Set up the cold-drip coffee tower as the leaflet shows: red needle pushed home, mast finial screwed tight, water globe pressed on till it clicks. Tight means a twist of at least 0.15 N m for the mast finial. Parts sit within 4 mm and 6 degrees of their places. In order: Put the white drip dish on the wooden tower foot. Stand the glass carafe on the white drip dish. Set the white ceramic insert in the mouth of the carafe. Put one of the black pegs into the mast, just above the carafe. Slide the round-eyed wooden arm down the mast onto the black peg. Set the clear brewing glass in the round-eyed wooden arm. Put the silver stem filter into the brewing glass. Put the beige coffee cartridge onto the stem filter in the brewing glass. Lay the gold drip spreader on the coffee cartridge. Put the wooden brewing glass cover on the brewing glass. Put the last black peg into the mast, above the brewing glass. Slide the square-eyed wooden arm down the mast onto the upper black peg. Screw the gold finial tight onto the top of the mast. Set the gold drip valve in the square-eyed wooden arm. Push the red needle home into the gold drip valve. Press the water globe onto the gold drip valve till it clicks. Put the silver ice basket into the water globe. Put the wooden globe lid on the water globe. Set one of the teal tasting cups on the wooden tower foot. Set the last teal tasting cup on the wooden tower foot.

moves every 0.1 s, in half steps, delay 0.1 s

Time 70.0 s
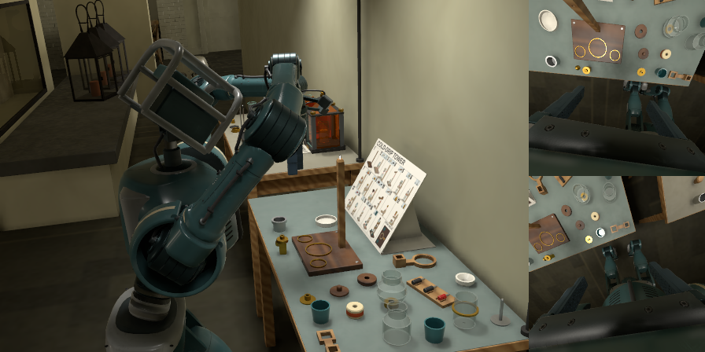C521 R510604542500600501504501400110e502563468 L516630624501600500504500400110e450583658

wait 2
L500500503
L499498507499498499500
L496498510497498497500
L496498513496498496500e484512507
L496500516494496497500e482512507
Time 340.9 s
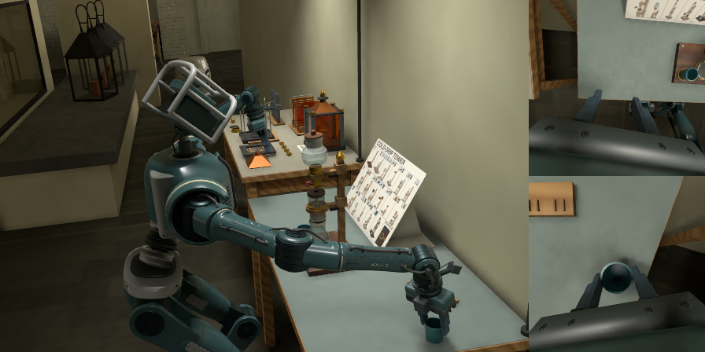C521 R594717537520597515564499423050e508652530 L495659747526597500499500400052e422646770

R491460511
R480454528
R468462548e472474469
R454476568e468478470
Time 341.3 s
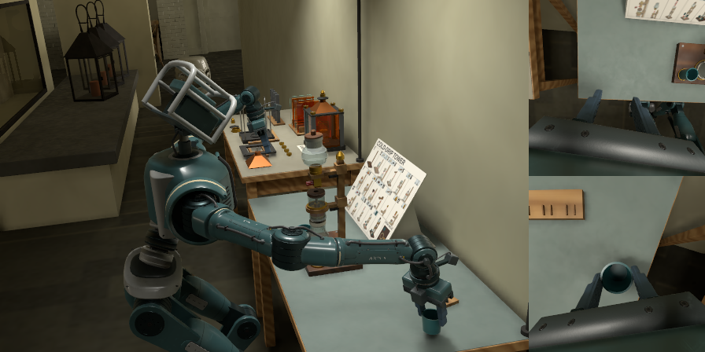C521 R592711540520597515564499423050e506649527 L495659747526597500499500400052e422646770

R443486582e469484471
R440492587
R440492590
R440494590
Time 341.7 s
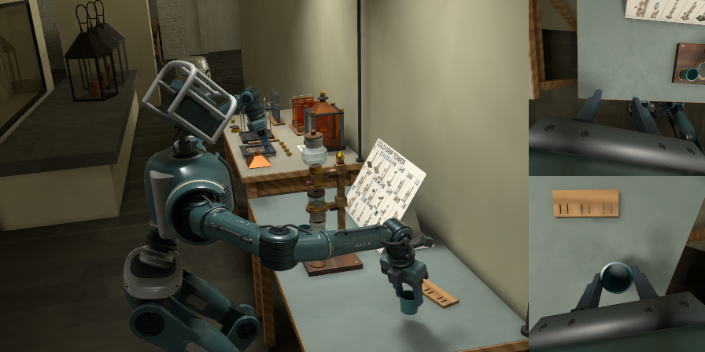C521 R580707556521597515563498423050e499646521 L495659747526597500499500400052e422646770

R440494590
R440492590
R441492589e507486507
R441494589
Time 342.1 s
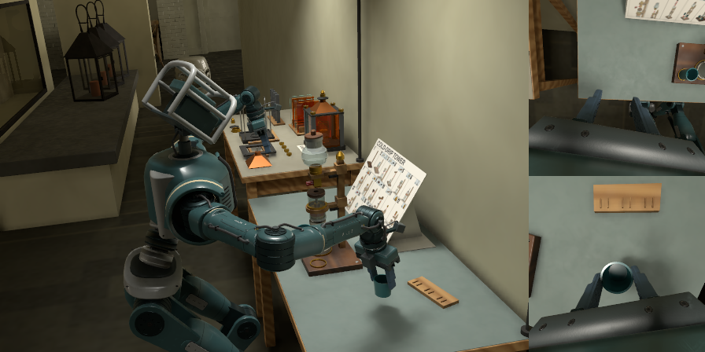C521 R568705575521597515563498423050e498645520 L495659747526597500499500400052e422646770

R440494590
R440494590
R440494587
R441494589
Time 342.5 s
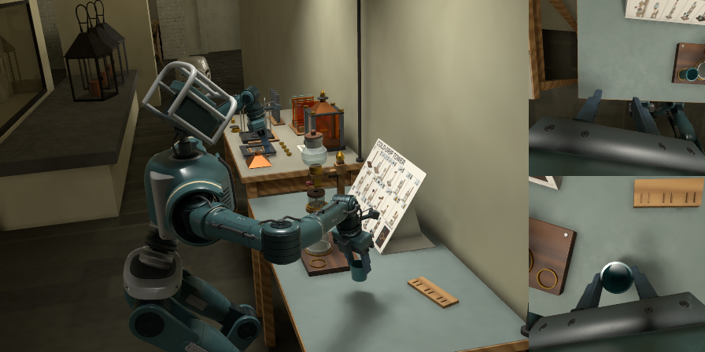C521 R555704595521597515563498423050e502643524 L495659747526597500499500400052e422647770

R440494590
R440494590e543488553
R443494587e543484558
R444500583e542488565
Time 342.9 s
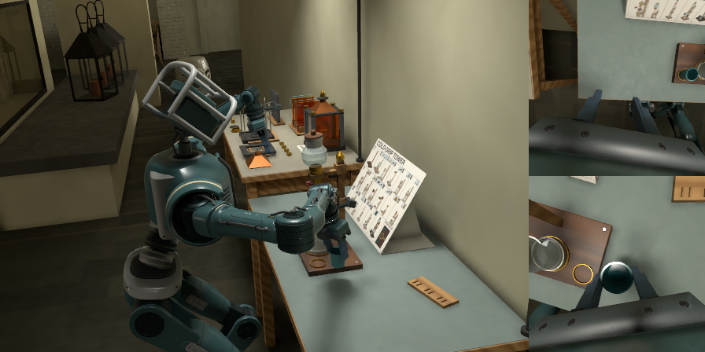C521 R542703614521597515563498423050e511641534 L495659747526597500500500400052e422646770

R448510573e536498560
R466520551e526506550
R483526525
R494518508
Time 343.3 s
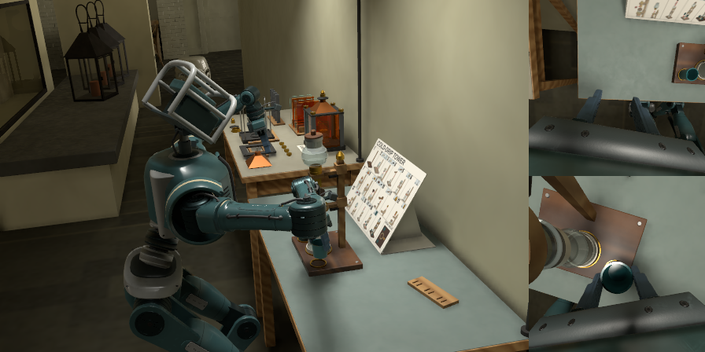C521 R532704629521597515563498423050e519640547 L495659747526597500500500400052e422646770

hold
R500500500
hold
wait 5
R499506499
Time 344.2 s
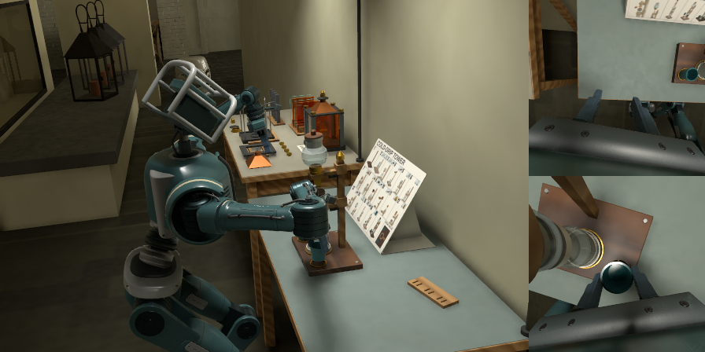C521 R531707630521597515563498423050e519641548 L495659747526597500499500400052e422646770

R497514500499500501500
R497518500
R499516499
R499514499
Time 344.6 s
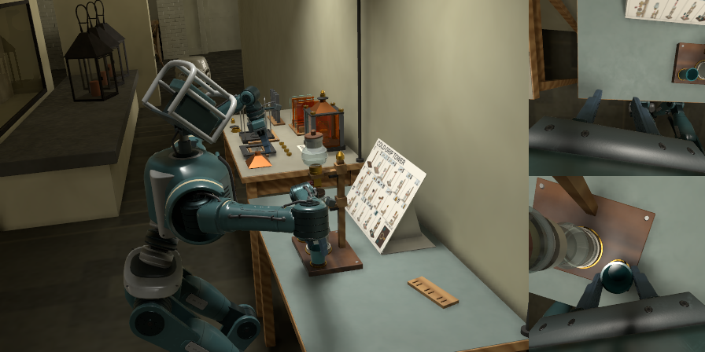C521 R531710630520597514563498423050e520642548 L495659747526597500499500400052e422646770

R500512500
R500508500
hold
hold
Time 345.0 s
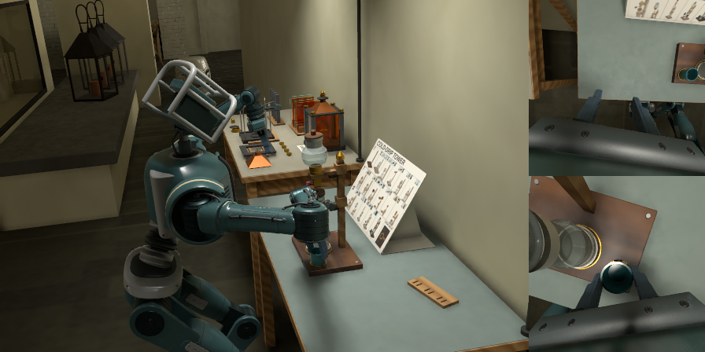C521 R531712630520597515564498423050e520644548 L495659747526597500499500400052e422646770

hold
R500500500500500500514
hold
hold
hold
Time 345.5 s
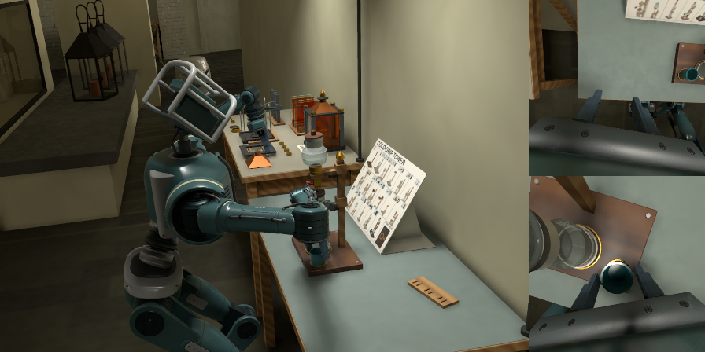C521 R531712630520597515564498423064e520644548 L495659747526597500499500400052e422646770

hold
hold
R500476500
R499452499
R499438490
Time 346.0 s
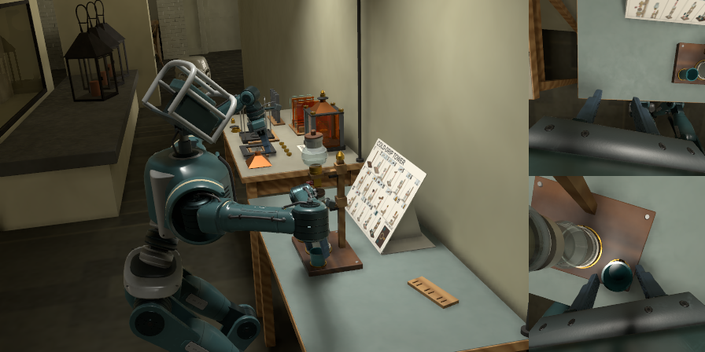C521 R531709630520597515563498423064e520643548 L495659747526597500499500400052e422646770

R500436475500504500500
R499440445500508500500e465466445
R498446418500510500500
R498452404500510500500
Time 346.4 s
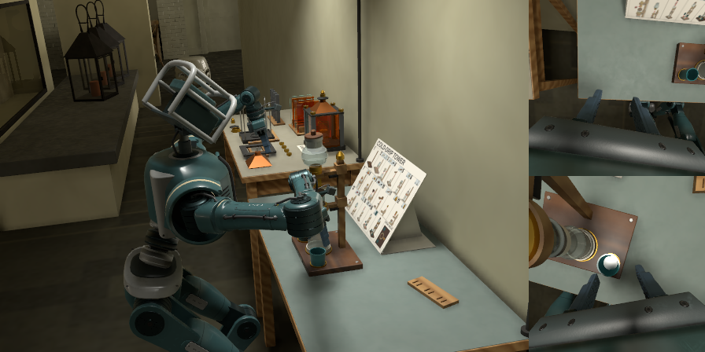C521 R530695621521597514560498420064e515637541 L495659747526597500499500400052e422646770

R498454401499512501500
R497454402499512501500
R497454402500512500500
R498454401499512499500
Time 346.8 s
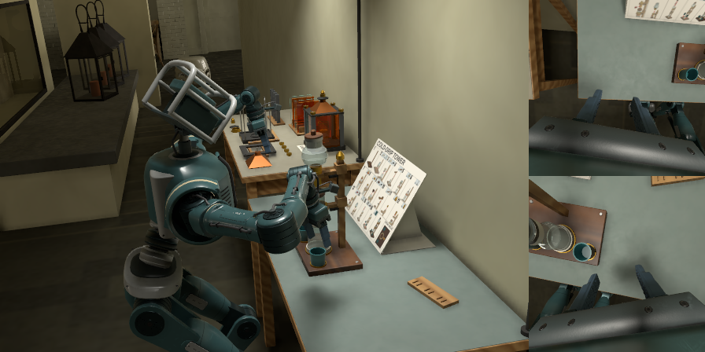C521 R530686603522597513554499416064e500636523 L495659747526597500499500400052e422646770

R498454401497512500500
R498454401499512501500
R498454401500514500500
R498452401499514499500
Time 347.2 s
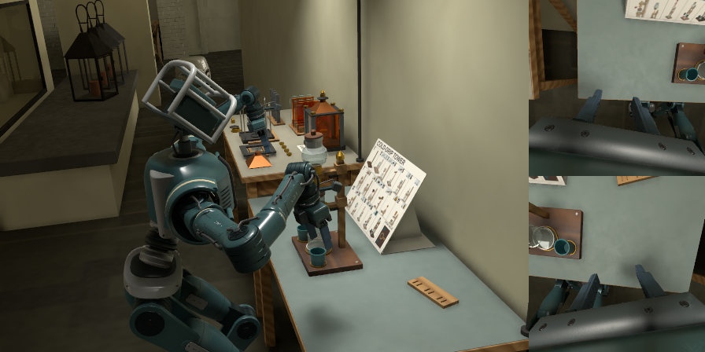C521 R529675579523597511546499411064e483639511 L495659747526597500499500400052e422646770

R498452401499512501500
R499454405499512501500
R499458411499512501500
R499468428497510500500
